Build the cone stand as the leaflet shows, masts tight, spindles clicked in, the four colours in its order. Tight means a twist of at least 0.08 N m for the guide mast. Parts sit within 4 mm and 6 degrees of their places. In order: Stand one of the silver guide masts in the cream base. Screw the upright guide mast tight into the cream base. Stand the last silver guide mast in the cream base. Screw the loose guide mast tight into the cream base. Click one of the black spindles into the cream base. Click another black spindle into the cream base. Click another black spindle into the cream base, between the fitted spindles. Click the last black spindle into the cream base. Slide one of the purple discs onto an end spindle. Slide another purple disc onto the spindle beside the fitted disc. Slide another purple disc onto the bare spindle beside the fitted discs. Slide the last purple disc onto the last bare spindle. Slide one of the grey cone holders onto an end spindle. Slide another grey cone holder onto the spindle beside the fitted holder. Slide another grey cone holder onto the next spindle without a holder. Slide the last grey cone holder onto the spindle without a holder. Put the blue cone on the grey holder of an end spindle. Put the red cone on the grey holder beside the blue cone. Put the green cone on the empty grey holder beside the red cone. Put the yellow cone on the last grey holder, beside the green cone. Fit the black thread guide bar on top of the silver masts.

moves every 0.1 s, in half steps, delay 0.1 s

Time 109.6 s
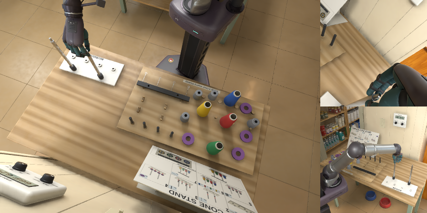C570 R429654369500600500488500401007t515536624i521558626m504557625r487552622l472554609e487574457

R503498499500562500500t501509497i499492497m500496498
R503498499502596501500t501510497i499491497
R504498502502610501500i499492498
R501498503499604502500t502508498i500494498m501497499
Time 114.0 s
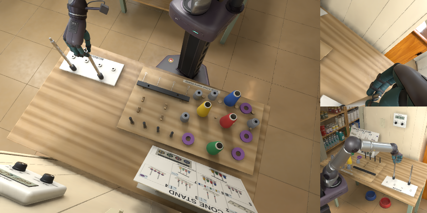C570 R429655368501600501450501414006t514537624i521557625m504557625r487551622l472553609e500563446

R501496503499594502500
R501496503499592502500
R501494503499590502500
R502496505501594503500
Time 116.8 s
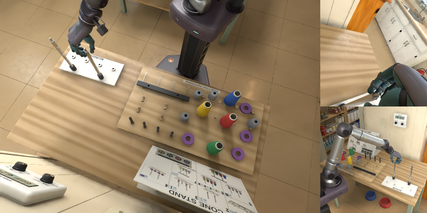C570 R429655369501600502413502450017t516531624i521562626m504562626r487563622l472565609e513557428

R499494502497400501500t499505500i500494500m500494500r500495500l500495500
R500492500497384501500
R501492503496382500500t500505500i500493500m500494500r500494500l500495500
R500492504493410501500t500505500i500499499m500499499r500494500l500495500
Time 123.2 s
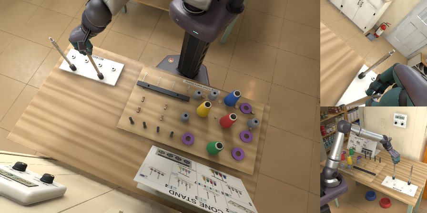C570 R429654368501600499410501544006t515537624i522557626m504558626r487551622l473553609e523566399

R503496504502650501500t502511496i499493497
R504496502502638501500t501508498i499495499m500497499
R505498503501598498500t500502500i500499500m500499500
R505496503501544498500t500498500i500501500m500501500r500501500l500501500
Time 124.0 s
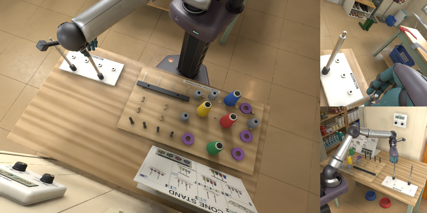C570 R429654369500600500458500591015t515532625i522561626m504562626r487556622l473558609e518574390

R503500499500350500500t500500499i499501499r500507500l500507500
R504502500500348500500r500506500l500506500
R504500500500354500500t500501500m500499500
R506500501499360502500
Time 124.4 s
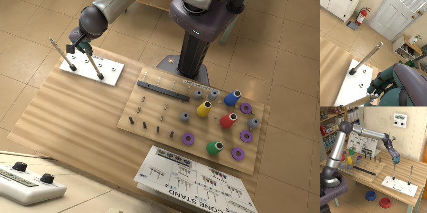C570 R429654369501600500406501533017t515531624i521563625m504563626r487562622l473564609e523561406

R504498502499374502500m500499499
R504496502498390504500
R501496503498402504500
R502496501498406504500
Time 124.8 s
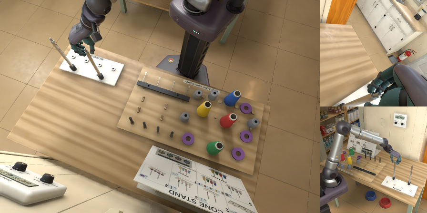C570 R429655369502600501405502467016t515531625i521563625m504562625r487563622l473565609e516557424

R501496503496406503500
R502494501496406503500
R501494503497400501500t500505500i500495500m500496500r500494500l500495500
R500492500497384501500
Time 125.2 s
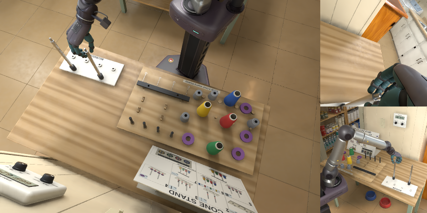C570 R429655369501600502428502430016t515531625i521563625m504562625r487563622l473565609e507559437

R499492502496382500500t500505500i500495500m500496500r500494500l500495500
R499490502493410501500t500505500i500499500m500501500r500494500l500495500e415574575
Rt500503499i500498500m500500499r500496500e452548545
Rt499507497i499496498m500499499l500497500
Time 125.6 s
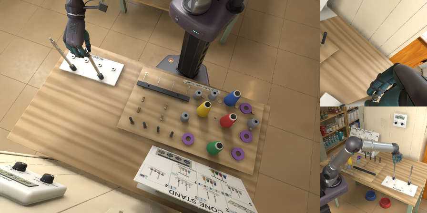C570 R429655369501600501482501402009t516536625i521559626m504559625r487555622l473558609e489571454

R502494501499492502500t499511495i499493497m500497499
hold
Ri500494498
hold
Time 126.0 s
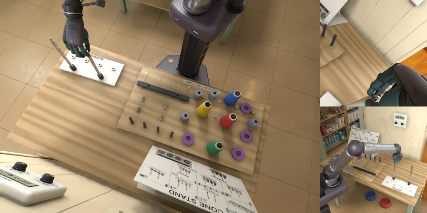C570 R429654369500600500488500401007t516537624i521558625m504558625r487553622l473556609e488572455

R503496499500532500500
R503498499500576500500
R503498499502606501500
R502498501501610503500t500509497
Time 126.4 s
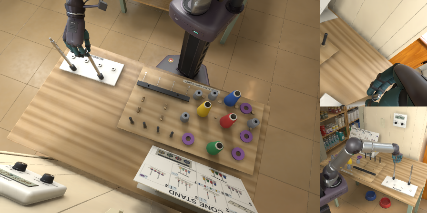C570 R429655369501600501459501409006t515537624i521557625m504558625r487553622l473556609e496565449

R502498501499602502500m500497499
R501496503499596502500t502510497
R501496503499592502500i499496499
R500496504499590502500
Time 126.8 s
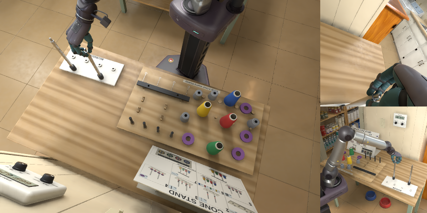C570 R430655368501600501418501443006t514537624i521557625m504558625r487553622l473556609e511558432

R500496504499592502500i499495498
R500496504501600503500
R498496504501612503500
R497496505501626503500
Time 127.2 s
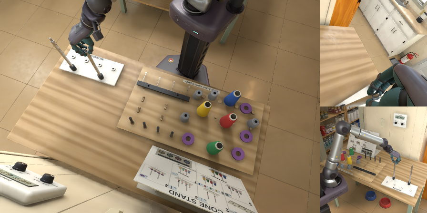C570 R430655368502600500400502492006t515538623i521559625m503559625r487553622l473556609e522559414

R499494506501638503500
R499494506501646503500t501507498e491572384
R500496504502648501500t501509497
R500496504502650501500
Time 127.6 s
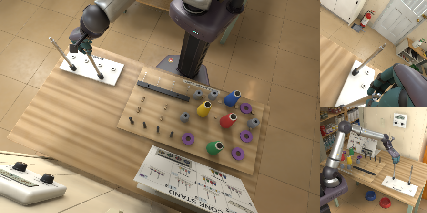C570 R429654368500600499423501563006t515537624i521558625m504558625r487553622l473556609e523568396

R503498504503648499500t502509498
R503498504503616499500t501504499i500498499m500499499
Rt500499500i500501500m500501500
R504498505499498497500t500497500i500503500m500503500r500503500l500503500
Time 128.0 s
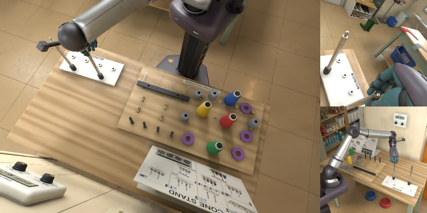C570 R429654368499600500479499598008t515535625i521559625m504558624r487553622l473556609e513582385

R503498506499434497500t499498499i500503500r500504500l500504500
R503498504498386499500
R503498504500362500500i499500500m500501500
R502500501500352500500i500499500
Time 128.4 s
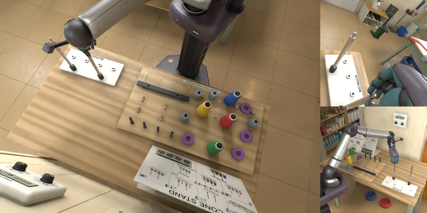C570 R429654369500600500439500579014t515533624i521562625m503561625r487557622l473560609e521573391

R503500499500350500500t500501500
R503500499500354500500
R504500500499358502500t500499500r500501500l500501500
R504498502499370502500t500499500r500502500l500502500
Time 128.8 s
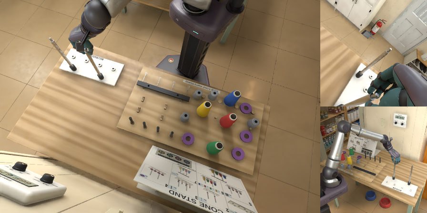C570 R429655369502600501401502512014t515533624i521561625m503561625r487557622l473560609e524561408

R502496501496384503500l500502500
R502494501496398503500
R500494500496406503500
R499494502496408503500e419508623
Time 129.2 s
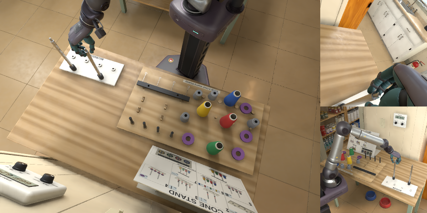C570 R430655369502600502411502454015t515532624i521562625m503561625r487559622l473562609e515557426

R499494502496408503500
R499492502497406501500t500502501i500497500m501498501r500495500l500496500
R499492502497392501500t500504501i500496500m501496501r500494500l500495500
R499490502496378500500i500495500m500496500r500494499l500495500
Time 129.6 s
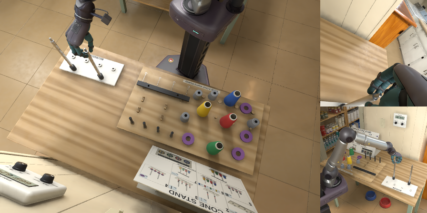C570 R430655369501600503445503417011t515534625i521560625m504560626r487555622l473559609e501562443

R499490502493396501500t500506500i499500500m500500499r500495499l500494500
Rt500502499i500499499m500499499r500499500l500497500
Rt500506498i500497499m500498499
R500494500497494501500t500510496i500494498m500496499
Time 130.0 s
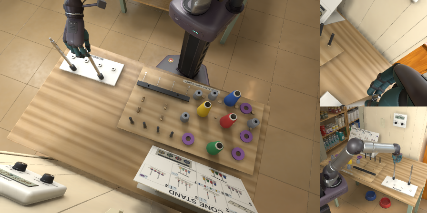C570 R429654369500600500486500401008t515536625i521559625m504559625r487552622l473554609e489571453

R500496500500534500500t500509497i499495499
R503498499500578500500t500509497
R503496499502604501500t500510496i499495498
R502496501499608502500t500509497
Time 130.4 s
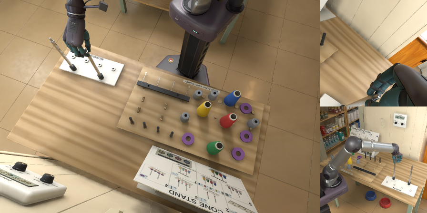C570 R429655369501600501458501409006t515537624i521557625m504558625r487552622l473554609e497564448

R501496503499602502500t501510497
R500496504499596502500t501512496
R500496504499592502500m500496499
R500494504499590502500t503507498i500497499m500496499
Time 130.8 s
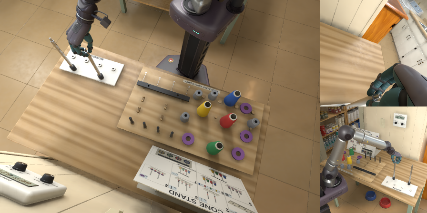C570 R430655368501600501417501444006t512537624i521557625m504559626r487552622l473554609e512557430

R500494504499592502500
R497494505501602503500m501495498e562516388
R496494507501614503500t503507498
R496496507501628503500
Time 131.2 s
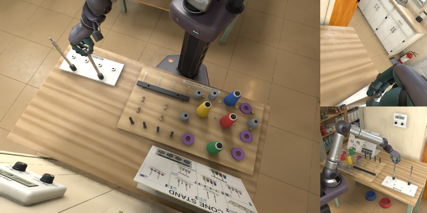C570 R430655368502600500400502493005t515538624i521555624m504560626r487552622l473554609e522559413

R496496507501638503500
R499496506502646501500i500502501m500493497
R500498504502648501500t500508498i500501501m500492497
R503498504502650501500t500509497
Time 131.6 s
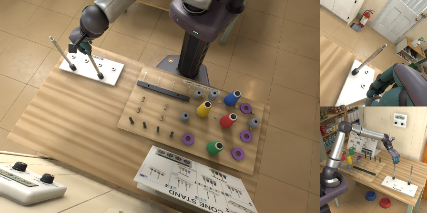C570 R429654368501600499418501557005t516538624i521554624m504560626r487552622l473554609e524565399

R504498505503646499500i499498500
R505500503503612499500t502508498i499500500
R507500504502568496500t502506498i500501500
Rt502507498m501492496
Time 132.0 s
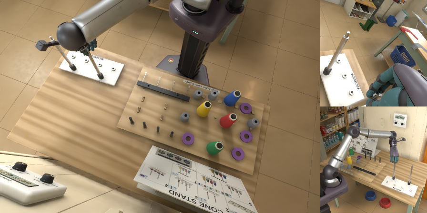C570 R428654368499600500480500598004t514539624i521553624m503561626r487552622l473554609e513583384

R509498505499510497500t502508497i500501500m501491496
Rt502509497
hold
hold
R505500503t501505498m500494497
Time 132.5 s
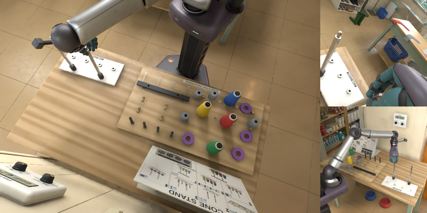C570 R428654368500600500484500599004t514539623i521553624m504561626r487552622l473554609e512584384

R504498502500500500500t500501500i500501500m500499500
R505498503498498504500t500498500i500502500m500502500r500502500l500502500
R505498503498494508500t500496500i500504500m500504500r500504500l500504500
R507498504496488516500t500491500i500509501m500507499r500512500l500510500
R509502505494484524500t501484500i500520501m500513498r500515500l500516500
R509504505492480532500t501486500i499520501m500509499r501511500
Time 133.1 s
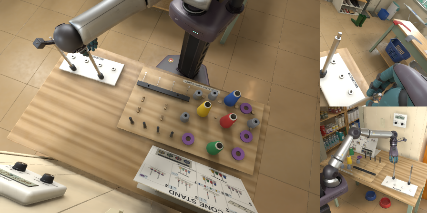C570 R429654368494600499481500598018t514531624i522560624m504567626r487561622l473561610e516581384

R509510505491478538500i499511501m500504500r500510500l500510500
R509512505489478542500t500497500i500502500l500506500
R509514505487476543500i500498500e571462515
R508516506486472540500
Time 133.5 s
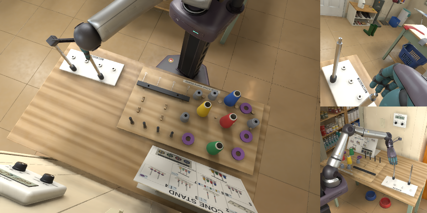C570 R429655368475596492470500595039t515520624i521574625m504574626r487573622l473575610e528575386

R507520508486468535500
R505524507487462529500
R503530506489456521500
R502534505492452511500
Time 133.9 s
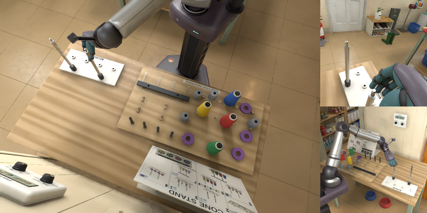C570 R429658369459589479454500589039t515520624i521573625m504574626r487573622l473576610e536571388

R501536507494450506500
R499536506497450501500
R499538506499450502500
R499538506500448500500
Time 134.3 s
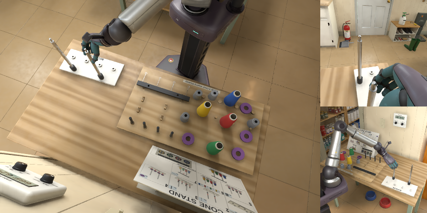C570 R429664369464587466431500573039t515520624i521573625m504574626r487573622l473576610e536569390

R499538506500448500500
R499536506500448500500
R497536505498448499500
R497536505498448499500
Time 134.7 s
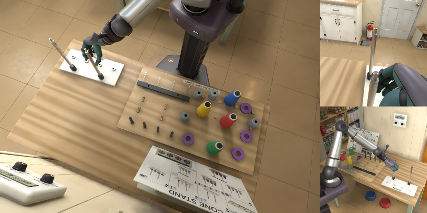C570 R429670369475587457414500550039t515520624i521573625m504574626r487574622l473576610e531569392

R497538505498450499500
R497538505500450500500e442512508
R497538505500450500500e441518505
R496538503500448500500
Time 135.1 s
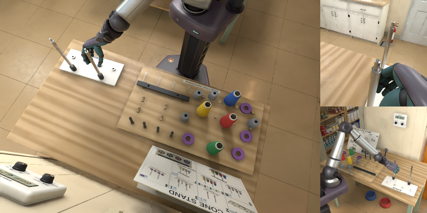C570 R429677369488587452403500525039t515520624i521573625m504574626r487574622l473576610e522570394

R496538503498448499500
R496538503498448499500
R497538505498448499500
R498544504500448500500
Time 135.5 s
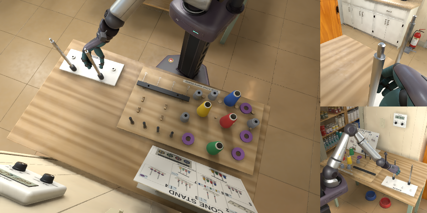C570 R429683369502587451400500496039t515520624i521573625m504574626r487574622l473576610e512574395

R496554503499450502500e430554492
R497572501499458502500e430568483
R499586502498466499500t500504501i500496501m500494500r500494500l500497500e433576478
R499580502
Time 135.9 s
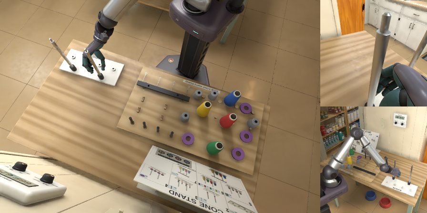C570 R429692369515587453405500470038t515521624i521573625m504574626r487573622l473576610e501583393

R501564503498488499500t500504500i500495500m500494500r500494500l500496500
R501538503499496502500t500505500i500492500m500494500r500494500l500496500
Rt500505500m500494500r500494500l500496500
Rt500504500i500493500m500494500r500494500l500496500
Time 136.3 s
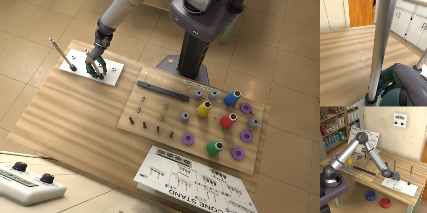C570 R429702369518587453407500463025t515526624i521566626m504565626r487565622l473570610e496589392

Rt500505500i500498499m500500499r500494500l500495500
Rt500506498i500494498m501498498r500495500l500490500
Rt501515496i499490497m501496498
Rt502522492i499485495m501492497
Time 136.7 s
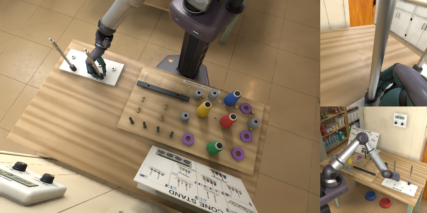C570 R429703369518587453407500464021t515529624i521564626m504564625r487558622l473562610e496590392

Rt502523492i499484495
Ri499484495m500492498r500499500
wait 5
R501498503501510498500
R501498503501520498500
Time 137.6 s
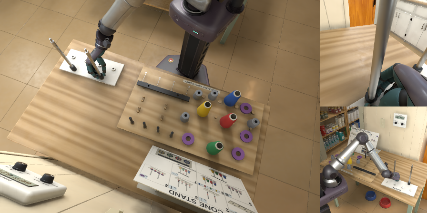C570 R429703369518587453407500464019t515530624i521564626m504563626r487556622l473559610e496589391

R503498504500534500500
R503500504500544500500
R504500505500550500500
R505500503500552500500
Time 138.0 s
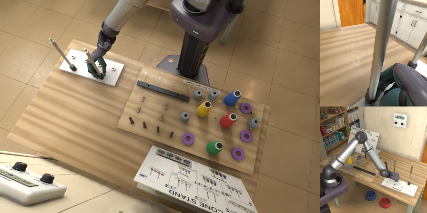C570 R429702369511587451403500477019t513530624i521563626m504563626r487556622l473559610e499588390

R505500503500554500500t506523492e560502455
R505500503500554500500
R505500503500554500500
R505500503500554500500
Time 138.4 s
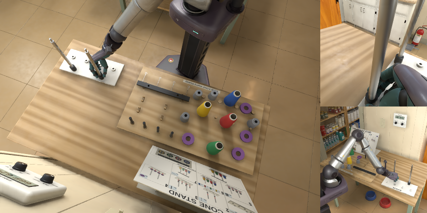C570 R429702369495587450400500509019t513530624i522563626m504563626r487556622l473559610e510588382

R504500502500554500500
R504500502500554500500
R504500502500554500500t509522492m500491495
R504500502500552500500
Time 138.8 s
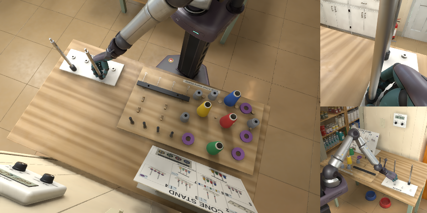C570 R429702369482587454407500537018t510531623i522563626m504564626r487556622l473559610e521591374

R502500501499546502500t512522492i498484494m501491496
R502500501499540502500
R501500498499528502500
Rt513522493m500493498
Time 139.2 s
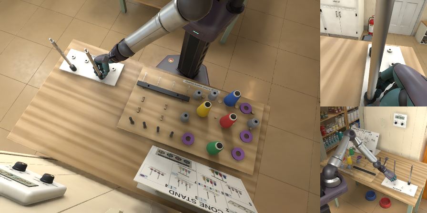C570 R430702369471587459419500559017t510531623i522563626m504562625r487556622l473559610e531597368

hold
Rt515521493i498483494
hold
hold
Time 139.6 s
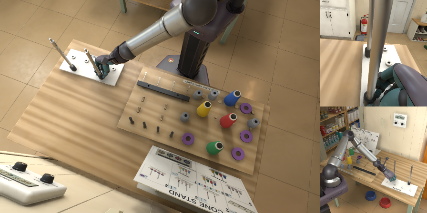C570 R430702369469587461422500563017t510531623i521564626m504561625r487556622l473559610e532598368

Rt508511497i499491497m500497498
R495500497500500500500t499500500i501500500m500501500
Rt499498500i501502500m500504501r500502500l500502500
Rt499496500i500504500m500506501r500505500l500505500
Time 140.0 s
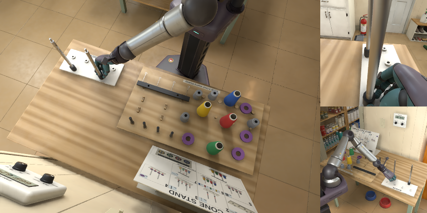C570 R430702369469587461422500563020t509529623i522565626m504562625r487556622l473559610e532598368

Rt502490500i500511499m500511500r500516500l500514500
Rt504489501i500509500m500510500l500512500
Rt505494501i500505499l500509500
Rt503499501i499500500m500502500r500505500l500505500
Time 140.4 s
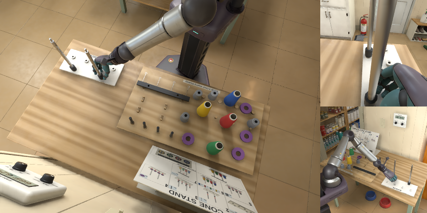C570 R429703369469587461422500563041t513519624i522575626m504573625r487572622l473573610e532598368

hold
Rt501501500
R503494506
R508484511
R518464521500498500500
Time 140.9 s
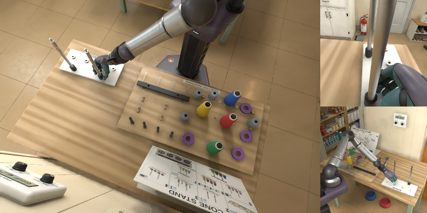C570 R429702369469587461422500563039t515520624i521574626m504573625r487574622l473575610e532598368

R526444532502496501500
R540426535504488500500t500502500i500497499r500495500l499495499
R557416530508476502500t501510499i500493499m500498500
R570420512512464502500t500502500i500498500m500499500
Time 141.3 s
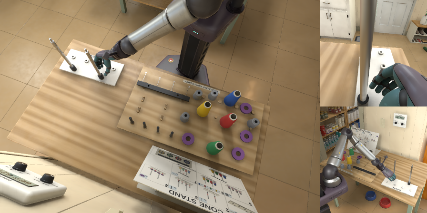C570 R434694373470587461420499560037t515521624i521572625m504573625r487572622l473572609e537587373

R578438489516456504500t501510498i500495499m500496499
R577458466516452504500t499499500i500499500m500496500
R569476451518452505500t500506499i500497500m500499500
R560484441516452504500t499497501i500501501m500499501e547484514
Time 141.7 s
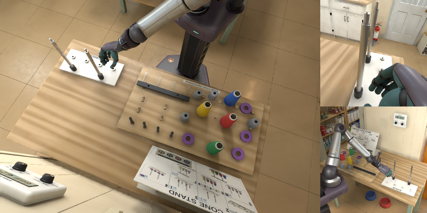C570 R446684371477590463408493540026t515528623i521568625m504569625r487569622l472570609e547578380

R550488436516452504500t500505500i500498500m500499500e537488511
R544490435516452504500t500496501i500501500e523488512
R537490434516452504500
R534490432516452504500
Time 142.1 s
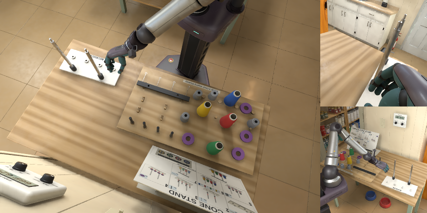C570 R455682361484593466402488513025t515528624i521567625m504568625r487569622l472570609e552576382

R530490430516452504500
R528490429516452504500
R526490430516452504500
R526488430515452506500
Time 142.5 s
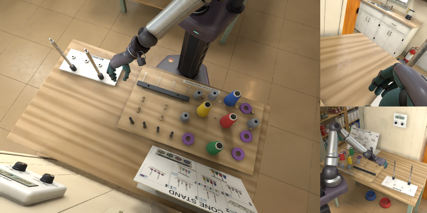C570 R459681351490595471402486490028t515525624i521568625m504568625r487569622l472570609e551574384

R524488429517452507500
R523490426518452505500
R522490424516452504500
R523490422516452504500
